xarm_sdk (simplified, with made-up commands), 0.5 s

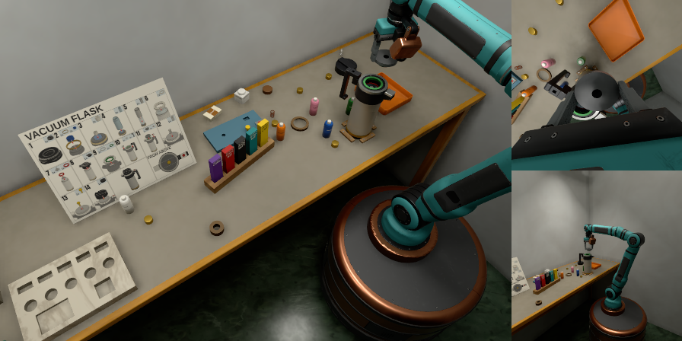R 407 7 275, 0 -1 -100, -29 -96 1, 75. Camera -294 839 1017, 53 -28 -80, -46 -89 1
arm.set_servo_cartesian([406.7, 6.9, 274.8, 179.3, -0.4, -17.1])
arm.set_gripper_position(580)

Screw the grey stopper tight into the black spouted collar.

arm.set_servo_cartesian([365.7, 72.4, 270.2, 180.2, 0.0, -8.4])
arm.set_gripper_position(503)
